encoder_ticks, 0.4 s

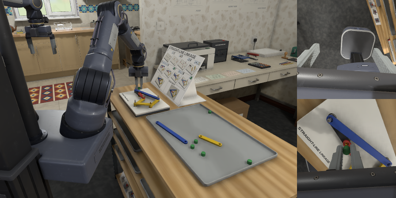R joints -15 54 -36 77 11 52 -20, 568 -258 84, 0 0 -100, 12 -99 0, 15. L joints -16 9 0 98 -20 79 21, 402 192 326, 0 0 -100, 0 -100 0, 110. Torso joints 558. Base. Camera -544 -484 536, 89 14 -42, 14 -99 -2
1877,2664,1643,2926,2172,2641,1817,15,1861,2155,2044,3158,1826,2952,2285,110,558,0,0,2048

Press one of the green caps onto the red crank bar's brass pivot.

1884,2675,1647,2923,2174,2631,1815,0,1861,2155,2044,3158,1826,2952,2285,110,558,0,0,2048
